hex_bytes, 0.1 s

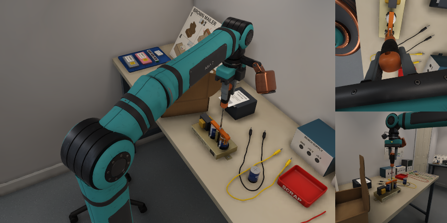R 210 634 833, 2 100 -1, 68 0 73, 31. Base. Camera 1703, 0 65 76, 100 0 0

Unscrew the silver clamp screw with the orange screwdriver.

7FD80981F7F77FC6E9CD5800800800
